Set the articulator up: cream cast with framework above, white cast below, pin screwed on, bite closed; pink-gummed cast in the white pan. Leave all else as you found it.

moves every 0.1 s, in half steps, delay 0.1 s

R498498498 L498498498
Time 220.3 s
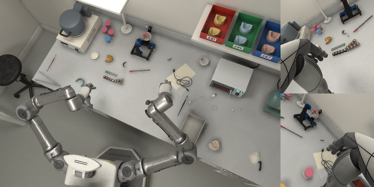C571 R497831354500600500513500599104t509490633i525612635m507613635r489613631e527836268 L380851361500600500487500401104t509510633i525388635m506387635r489387631e292820332

R498496498 L498496498
R498490498e499492504 L498490498e500494502
R495480497e499482504 L498482498e500484502
R495472497e500474502 L497474496e500476502
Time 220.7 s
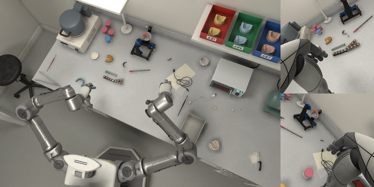C571 R497830355500600500513500599104t509490633i525612635m507613635r489613631e527835268 L380850361500600500487500401104t509510633i525388635m506387635r489387631e292820332

R497466496e500468502 L497466496e500470502
R498458498e499462504 L498458498e500464502
R498450498e497458509 L498450498e502460502
R498446498e496456511 L498448498e502458500
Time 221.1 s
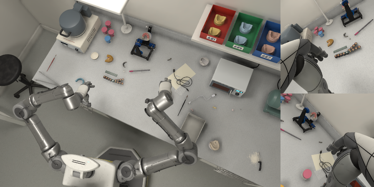C571 R497822354500600500513500599104t509490633i525612635m507613635r489613631e527829268 L380842361500600500487500401104t509510633i525388635m506387635r489387631e292813332

R498452498e497458507 L498454498e502460502
R498456498e499460504 L498458498e500462502
R498458498e501460504 L498460498e500462502
R497456496e501460504 L497458496e500460502
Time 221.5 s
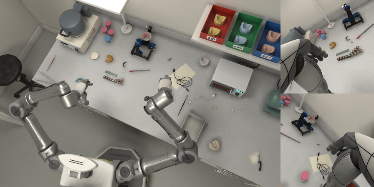C571 R497813355500600500513500599104t509490633i525612635m507613635r489613631e526819269 L380832361500600500487500401104t509510633i525388635m506387635r489387631e292804332

R497456496e500458502 L497456496e500460502
R497458496e500458502 L496458499e500460502
R498456498e499458504 L496456499e500460502
R496456499e499458504 L498458498e500462502
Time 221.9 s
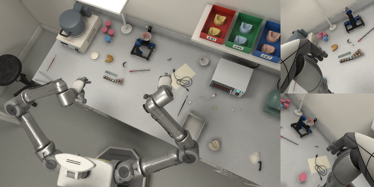C571 R497804354500600500513500599104t509490633i525612635m507613635r489613631e526810269 L380823361500600500487500401104t509510633i525388635m506387635r489387631e292795332

R496458499e499460504 L498460498e500462502
R498456498e499460504 L498458498e500460502
R497456496e499460504 L497456496e500460502
R497456496e501460504 L497458496e501462504
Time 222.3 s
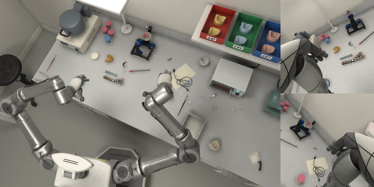C571 R497795355500600500513500599104t509490633i525612635m507613635r489613631e526802269 L380814361500600500487500401104t509510633i525388635m506387635r489387631e292786332

R497456496e499458504 L498456498e501460504
R498456498e499458504 L498456498e500460502
R498456498e499458504 L498456498e502460502
R496456499e499458504 L497458496e500460502
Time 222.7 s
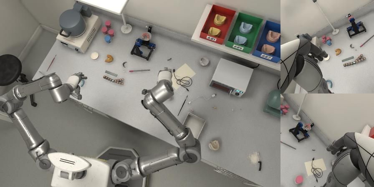C571 R497786354500600500513500599104t509490633i525612635m507613635r489613631e526793269 L380805361500600500487500401104t509510633i525388635m506387635r489387631e292777332

R495456497e499458504 L497456496e500460502
R497456496e499460504 L496456499e500462502
R498458498e499460504 L496460499e500464502
R496458499e499462504 L498460498e500464502
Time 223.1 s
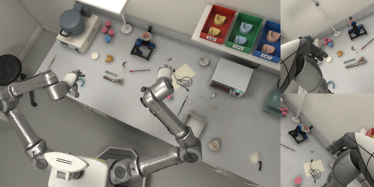C571 R497777354500600500513500599104t509490633i525612635m507613635r489613631e526784269 L380796361500600500487500401104t509510633i525388635m506387635r489387631e292768332

R495458497e499462506 L498460498e501464504
R497458496e501460504 L497458496e501462504
R498456498e501458504 L497456496e500458502
R498456498e499458504 L497456496e500458502
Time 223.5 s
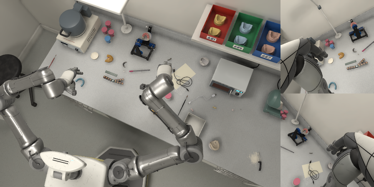C571 R497768355500600500513500599104t509490633i525612635m507613635r489613631e526775269 L380788361500600500487500401104t509510633i525388635m506387635r489387631e292760332

R497456496e499458504 L498458498e500460502
R497458496e500460502 L496460499e500462502
R496462499e500462502 L496464499e499464504
R496470499e502464500 L497470496e499468504
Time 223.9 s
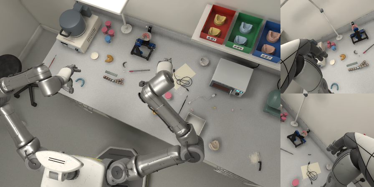C571 R497760354500600500513500599104t509490633i525612635m507613635r489613631e526766269 L380779361500600500487500401104t509510633i525388635m506387635r489387631e292750332

R497478496e502476500 L497480496e501478504
R497488496e501490504 L498488498e500490502
hold
hold
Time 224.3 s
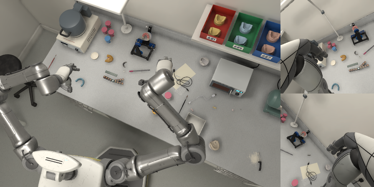C571 R497756354500600500513500599104t509490633i525612635m507613635r489613631e527761268 L380776361500600500487500401104t509510633i525388635m506387635r489387631e292745332

hold
hold
hold
R531512491492500489500
R565528488482498478500
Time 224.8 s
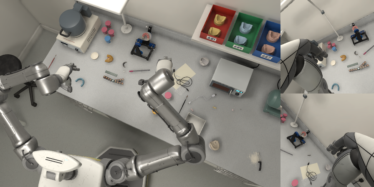C571 R497756355500600500513500599104t509490633i525612635m507613635r489613631e527761268 L380776361500600500487500401104t509510633i525388635m506387635r489387631e292745332

R583536485478498473500
R583536485477498471500
R581536485477500471500
R580534483477500471500
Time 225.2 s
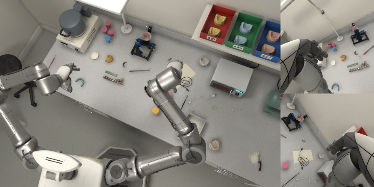C571 R513764352517598486512512598104t509490633i525612635m507613635r489613631e528763267 L380776361500600500487500401104t509510633i525388635m506387635r489387631e292745332

R580536483477498471500
R580536483479498471500e505508495
R583538485479498471500
R583536485477498471500
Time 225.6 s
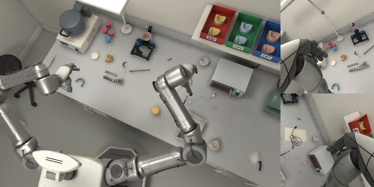C571 R532771348536589471516525596104t509490633i525612635m507613635r489613631e529765266 L380776361500600500487500401104t509510633i525388635m506387635r489387631e292745332

R582538483478498473500
R574536484480498475500
R547520489487498482500
R514504496
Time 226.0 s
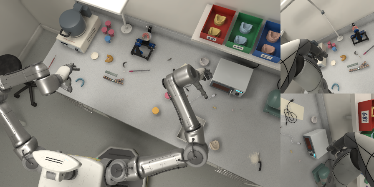C571 R550779345552575458520537591104t509490633i525612635m507613635r489613631e531768265 L380776361500600500487500401104t509510633i525388635m506387635r489387631e292745332

hold
hold
hold
hold
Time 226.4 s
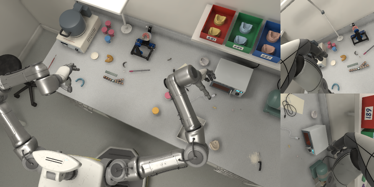C571 R553780344554572457521538590104t509490633i525612635m507613635r489613631e531769265 L380776361500600500487500401104t509510633i525388635m506387635r489387631e292745332

R497498496
R495496497
hold
R495496497
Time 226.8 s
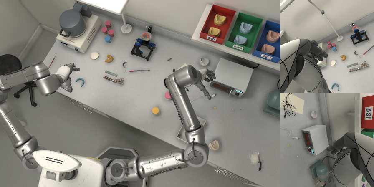C571 R553780344554572457521538590104t509490633i525612635m507613635r489613631e531769265 L380776361500600500487500401104t509510633i525388635m506387635r489387631e292745332

hold
hold
R541506506509498505500
R583514511515494508500
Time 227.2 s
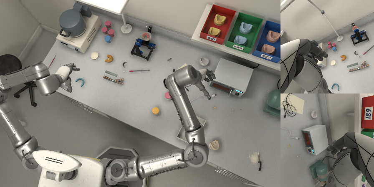C571 R553780344554572458520538590104t509490633i525612635m507613635r489613631e531769265 L380776361500600500487500401104t509510633i525388635m506387635r489387631e292745332

R594520491511488508500
R573526464503484506500
R527538439490482504500
R480552426480480503500 L493498495
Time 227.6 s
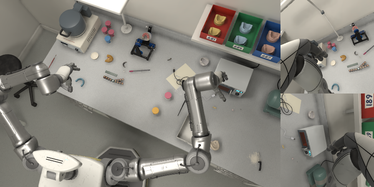C571 R570786342553577465511534593104t509490633i525612635m506613635r489613631e533771258 L381776361500600500487500401104t509510633i525388635m506387635r489387631e292745332

R461556433472480502500
R461554445468480501500
R465550457464482502500
R470546462464484502500
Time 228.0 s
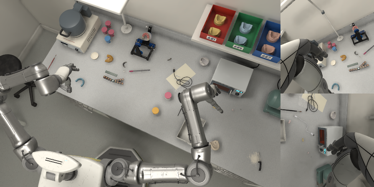C571 R564798328558570459497553585104t509490633i525612635m506613635r489613631e533771246 L380776361500600500487500401104t509510633i525388635m506387635r489387631e292745332

R474542464464486500500
R477534467465486499500
R482518478478492501500
R491504491492498501500
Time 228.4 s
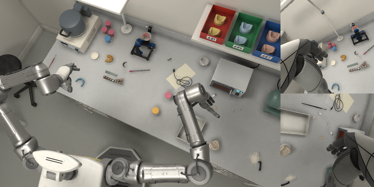C571 R559806321564558449489572568104t509490633i525612635m507613635r489613631e534772245 L380776361500600500487500401104t509510633i525388635m506387635r489387631e292745332

hold
R498498498
hold
L499500496500500498500
L503504491495502495500
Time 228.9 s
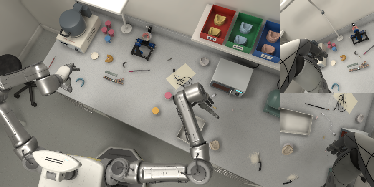C571 R559806321563558448488573567104t509490633i525612635m506613635r489613631e534772246 L380776361500600500487500401104t509510633i525388635m506387635r489387631e292745332

L510512484491502491500
L517518479484502486500e499510506
L524520470477502481500e497512505
L531520463472502474500e493516507
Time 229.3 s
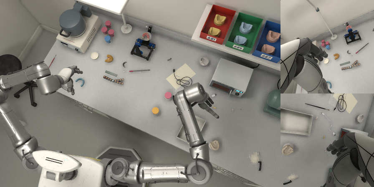C571 R559806321563558448488573567104t509490633i525612635m506613635r489613631e534772246 L384779358507599491486492401104t509510633i525388635m506387635r489387631e291746333

L538520456465500469500e492522511
L542516449456498464500e490524512
L546508444449496459500e488528512
L550494444442490456500e486532512
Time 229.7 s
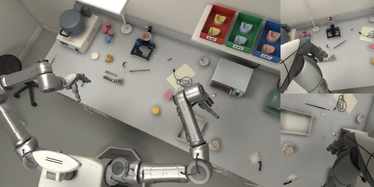C571 R559806321563558448488573567104t509490633i525612635m506613635r489613631e534773246 L394782347529589465482469407104t509510633i525388635m506387635r489387631e289750334

L550480447434484454500e486536514
L550464458425478451500e482540515
L549446474417470448500e480542513
L542434499411462449500e480544511
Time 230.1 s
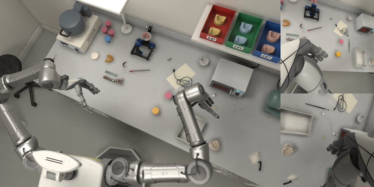C571 R559806321563558448488573567104t509490633i525612635m506613635r489613631e534772246 L407776336560548436476434428104t509510633i525388635m506387635r489387631e286756337

L536426533403454451500e477546510
L525426569395448452500e477548510
L508430600393444454500e475548506
L484430618400446457500e470544501
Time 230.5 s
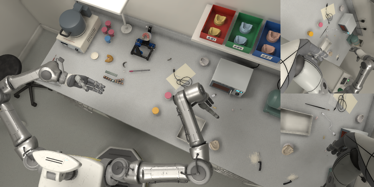C571 R559806321563558448488573567104t509490633i525612635m506613635r489613631e534773246 L415758346585480452465409477104t509510633i525388635m506387635r489387631e282764338

L461434626408446458500e465538493
L442450633411444461500e464530488
L428482643410444466500e461530484
L416522647408444472500e463528484
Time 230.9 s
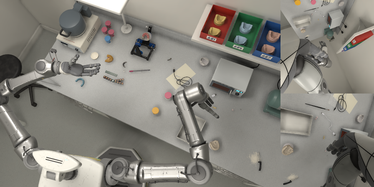C571 R559806321563558448488573567104t509490633i525612635m506613635r489613631e534773246 L407744376581443514441421518104t509510633i525388635m506387635r489387631e275771336

L409566642406442481500e465528483
L402602625403444489500
L398634599402448493500e466524479
L395652577402450497500e471524482
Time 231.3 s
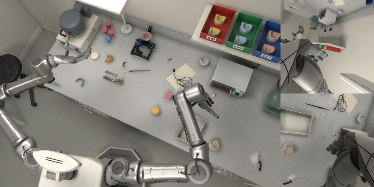C571 R559806321563558448488573567104t509490633i525612635m506613635r489613631e534773246 L387761407556466576422449535104t509510633i525388635m506387635r489387631e267776332

L388662570405450501500e478526489
L385660567409450502500e488528498
L389656552411454500500e497526505
L399650526413460500500e499528506
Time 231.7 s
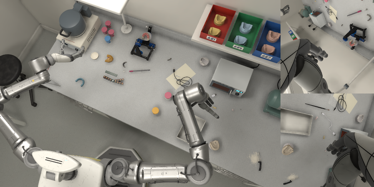C571 R559806321563558448488573567104t509490633i525612635m506613635r489613631e534772246 L363797423525526593409473532104t509510633i525388635m506387635r489387631e261781329

L412636496417468499500e499524504
L429620471420476496500e499524504
L442602455426482494500
L459584444432486493500
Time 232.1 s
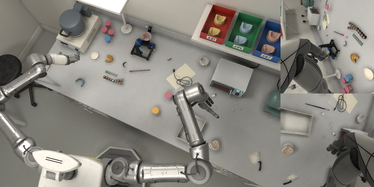C571 R559806321563558448488573567104t509490633i525612635m506613635r489613631e534773246 L345828421509574566403492523104t509510633i525388635m506387635r489387631e260787329

L468566440438492492500
L478550441444496491500
L485534444452498491500
L490524449458498490500
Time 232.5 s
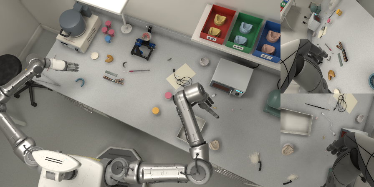C571 R559806321563558448488573567104t509490633i525612635m506613635r489613631e534772246 L339842407512595530402507518104t509510633i525388635m506387635r489387631e259791329

L491514457466500491500
L494508464472502492500
L496504474479502493500
L497502482487500496500
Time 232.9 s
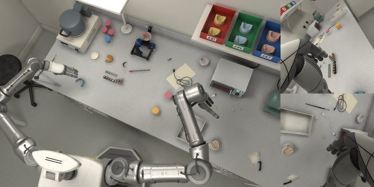C571 R559806321563558448488573567104t509490633i525612635m506613635r489613631e534772246 L338845398518598507403517516104t509510633i525388635m506387635r489387631e258794328

L498500490493500497500
hold
hold
L498498498
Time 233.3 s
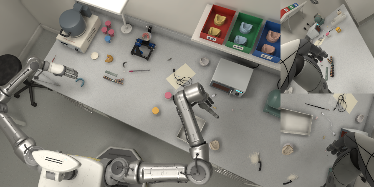C571 R559806321563558448488573567104t509490633i525612635m506613635r489613631e534772246 L338846396520598502403519515104t509510633i525388635m506387635r489387631e258795328

hold
L497498496
L495496497
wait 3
B501499497
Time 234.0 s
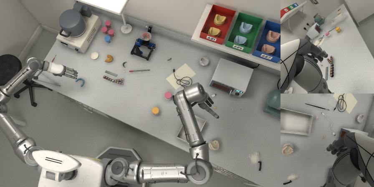C571 R559806321563558448488573567104t509490633i525612635m506613635r489613631e534772246 L338845396520598502403519515104t509510633i525388635m506387635r489387631e258795328

B505497486
B511493469
B518490453
L508500501 B522487442
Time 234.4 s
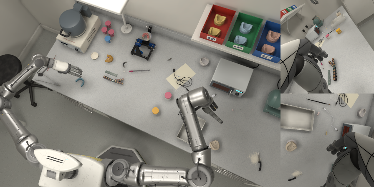C571 R565805312560557444493573568104t509490633i525612635m506613635r489613631e536772241 L349845401521598501404520521104t509510633i525388635m506387635r489387631e264795336

B523485436
B523485436
B520487443
B516490456
